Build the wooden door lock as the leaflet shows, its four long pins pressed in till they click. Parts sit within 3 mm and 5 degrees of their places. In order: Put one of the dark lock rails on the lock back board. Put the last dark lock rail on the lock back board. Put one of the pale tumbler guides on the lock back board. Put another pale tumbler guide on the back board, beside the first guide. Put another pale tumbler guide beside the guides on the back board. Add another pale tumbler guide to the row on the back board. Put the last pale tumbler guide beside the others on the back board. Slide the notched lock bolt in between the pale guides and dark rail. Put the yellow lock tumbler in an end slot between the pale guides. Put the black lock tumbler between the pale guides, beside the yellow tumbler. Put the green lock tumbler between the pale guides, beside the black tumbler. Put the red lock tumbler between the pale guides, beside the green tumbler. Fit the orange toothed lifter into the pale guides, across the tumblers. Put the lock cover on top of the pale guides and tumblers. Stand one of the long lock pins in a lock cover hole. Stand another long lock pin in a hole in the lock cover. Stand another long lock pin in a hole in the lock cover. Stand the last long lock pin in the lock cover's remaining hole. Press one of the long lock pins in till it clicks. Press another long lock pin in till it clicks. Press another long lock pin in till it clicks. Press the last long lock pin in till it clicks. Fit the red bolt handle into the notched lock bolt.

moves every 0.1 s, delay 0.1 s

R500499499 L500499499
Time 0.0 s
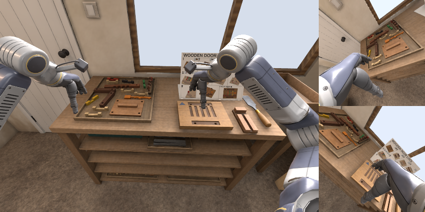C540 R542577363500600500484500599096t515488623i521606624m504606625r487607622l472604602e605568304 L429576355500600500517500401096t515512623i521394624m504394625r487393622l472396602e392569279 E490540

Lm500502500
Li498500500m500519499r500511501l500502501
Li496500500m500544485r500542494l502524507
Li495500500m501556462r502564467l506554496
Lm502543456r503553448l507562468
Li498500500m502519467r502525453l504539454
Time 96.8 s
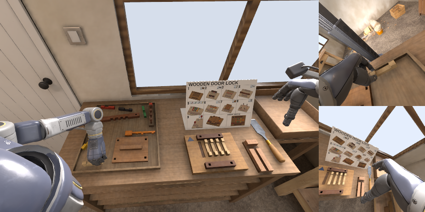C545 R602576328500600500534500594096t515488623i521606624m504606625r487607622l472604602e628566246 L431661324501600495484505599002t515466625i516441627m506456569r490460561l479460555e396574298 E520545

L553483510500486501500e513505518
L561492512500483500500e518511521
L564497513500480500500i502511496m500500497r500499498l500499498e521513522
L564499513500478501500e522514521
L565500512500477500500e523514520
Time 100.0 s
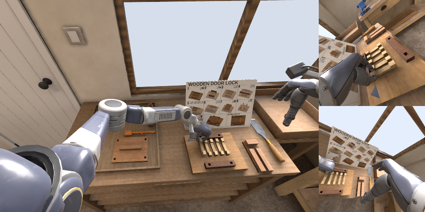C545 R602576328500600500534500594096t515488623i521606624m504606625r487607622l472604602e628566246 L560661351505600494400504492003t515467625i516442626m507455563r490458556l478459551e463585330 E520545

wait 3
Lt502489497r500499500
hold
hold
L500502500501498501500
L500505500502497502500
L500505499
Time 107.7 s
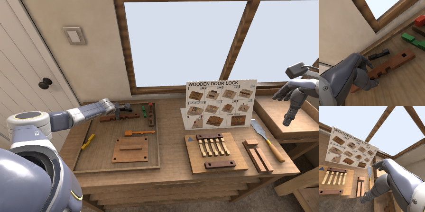C545 R602576328500600500534500594096t515488623i521606624m504606625r487607622l472604602e628566246 L437669401500600503516503401024t515480624i516427626m506456574r490459566l479461560e409580312 E520545

L501504499
hold
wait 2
Lt500494500i500505500
L500500499
Li500506500
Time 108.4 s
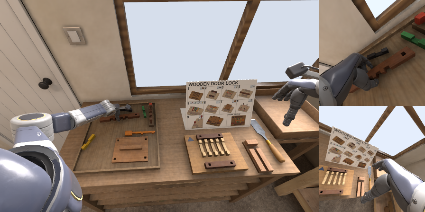C545 R602576328500600500534500594096t515488623i521606624m504606625r487607622l472604602e628566246 L437671401500600503516503401023t515480624i516427626m506456574r490459566l479461560e410582312 E520545

Lt500496500i500506500
Lt500498500i500504499
Lt501492498i501509497m500500498r500500498l500500498
Lt501486496i501514496m500500497r500500497l501500497
Lt501484496i502515496m500500497
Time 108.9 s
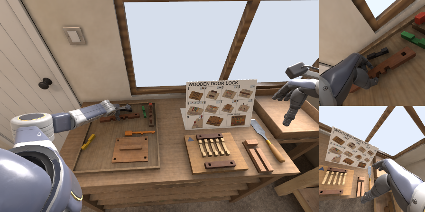C545 R602576328500600500534500594096t515488623i521606624m504606625r487607622l472604602e628566246 L437671401500600503516503401016t515475624i516433625m506456573r490459565l479461559e410582312 E520545

L500496498t501484496m500500497r500500497l501499497
L501488498500503500500i502515496m500500497r500500497e497490502
L502479498500506500500m500500497l500500498e493482501
L509467493500513501500m500500497r500500497l500500498e488473499
L519459487500521501500
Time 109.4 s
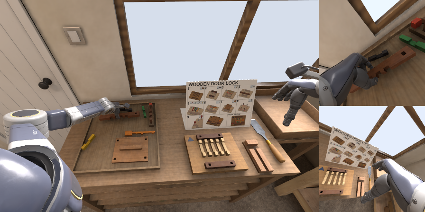C545 R602576328500600500534500594096t515488623i521606624m504606625r487607622l472604602e628566246 L438665400500600503510503401015t515475624i515433625m506456568r490460561l479460555e408578312 E520545

L532460480500529500500m500500497r500500497l500499498
L542466474500535500500
L544476472500537500500m500500497r499499498l500499498
L543484473500537500500
L543490474500538500500
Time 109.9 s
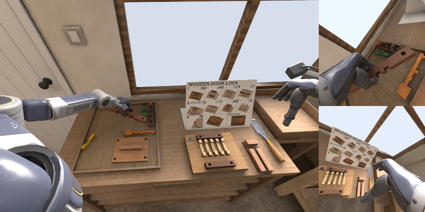C545 R602576328500600500534500594096t515488623i521606624m504606625r487607622l472604602e628566247 L457648389500600503452503412015t515475624i515433625m506456564r490459557l479459552e401563309 E520545

L544493474500539500500m500499498r500499499l500499499
L543495474500540500500e511526506
L542497474500540500500e516522511
L541498474500540500500r500498499e521518516
L541499474500540500500e526515520
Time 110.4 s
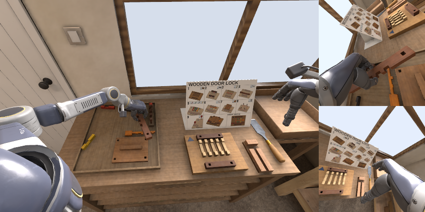C545 R602576328500600500534500594096t515488623i521606624m504606625r487607622l472604602e628566246 L480645375502600502406502467015t515475624i515433625m506455562r490458556l478458551e405574310 E520545

L542499474500540499500e531509524
L542499474501540499500e536506526
L543499473501539500500e542502528
L545500472500539500500e548501527
L549499470500539500500e555500525
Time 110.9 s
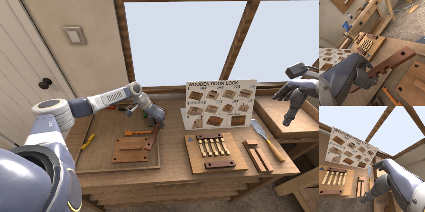C545 R602576328500600500534500594096t515488623i521606624m504606625r487607622l472604602e628566246 L504645361503600501409503541015t515475624i515433625m506455562r490457556l478458551e422578322 E520545

L552499469501538500500e561499522
L550500469501533499500e559499516
L545501471500527499500e556500510
L532506479500519500500
L519511487500511500500
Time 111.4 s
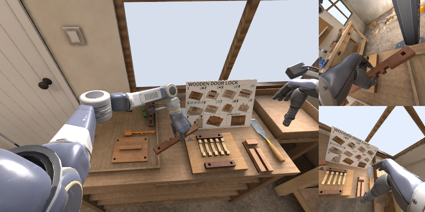C545 R602576328500600500534500594096t515488623i521606624m504606625r487607622l472604602e628566246 L529646345504600499450503586015t515475624i515433625m506455562r490457556l478458551e451578332 E520545

L507509494500505500500
hold
hold
L499500499
hold
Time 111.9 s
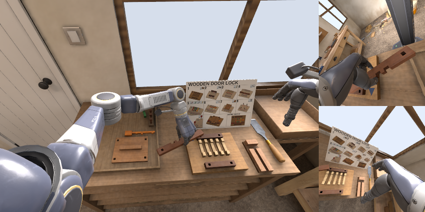C545 R602576328500600500534500594096t515488623i521606624m504606625r487607622l472604602e628566246 L533649343504600499456503590015t515475624i515433625m506455562r490457556l478458551e460579332 E520545

hold
B499503494
B498507480
B496512463
B495517449
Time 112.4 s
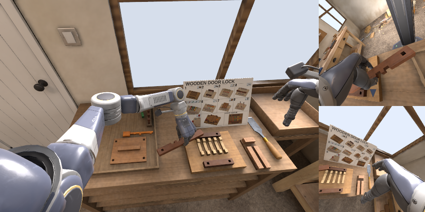C545 R602576328500600500534500594096t515488623i521606624m504606625r487607622l472604602e628566248 L533649343504600498456503590015t515475624i515433625m506455562r490457556l478458551e458579331 E520545

L498498498 B494520439
B494522434
B494522433
B494521437
B495517446
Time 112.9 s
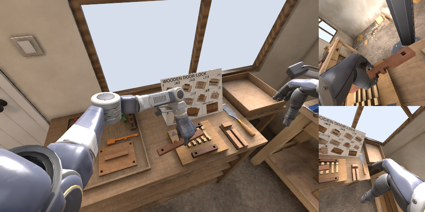C545 R602576328500600500534500594096t515488623i521606624m504606625r487607622l472604602e629566250 L533649343504600499456503590015t515475624i515433625m506455562r490457556l478458551e458579331 E520545

B496513459
B498508474
hold
hold
hold
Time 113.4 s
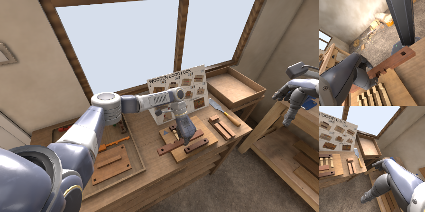C545 R602576328500600500534500594096t515488623i521606624m504606625r487607622l472604602e628566246 L533649343504600499456503590015t515475624i515433625m506455562r490457556l478458551e460579332 E520545

hold
hold
hold
hold
hold
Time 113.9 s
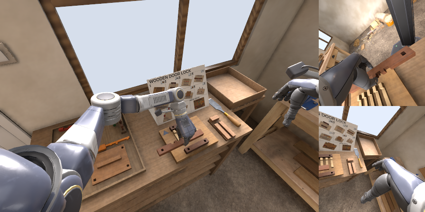C545 R602576328500600500534500594096t515488623i521606624m504606625r487607622l472604602e628566246 L533649343504600499456503590015t515475624i515433625m506455562r490457556l478458551e459579332 E520545

L499500499
L499505499
L498511500
L498514500
L498514500500500499500t500484496
L498511500
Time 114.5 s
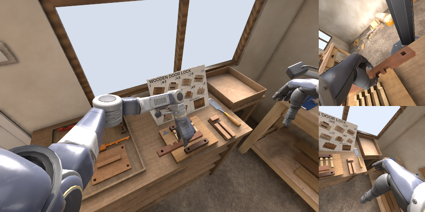C545 R602576328500600500534500594096t515488623i521606624m504606625r487607622l472604602e628566246 L533653343504600498456503590015t515475624i515433625m506455562r490457556l478458551e461582331 E520545

L498507500
L499504499
L499502498
hold
L499499499
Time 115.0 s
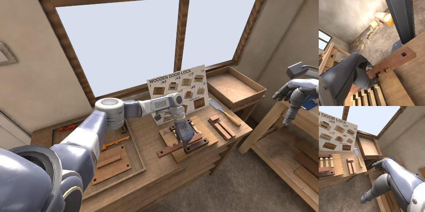C545 R602576328500600500534500594096t515488623i521606624m504606625r487607622l472604602e628566246 L533658343504600498456503590015t514474624i515433625m506455562r490457556l478458551e461584330 E520545

hold
hold
hold
hold
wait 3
L499502498501498502500
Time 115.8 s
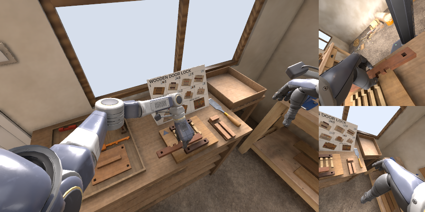C545 R602576328500600500534500594096t515488623i521606624m504606625r487607622l472604602e628566246 L533658343504600498456503590015t514474624i515433625m506455562r490457556l478458551e462584330 E520545

L499505497502497503500
L499507497502498502500
L499507498t502484496
L499506499
L499506500
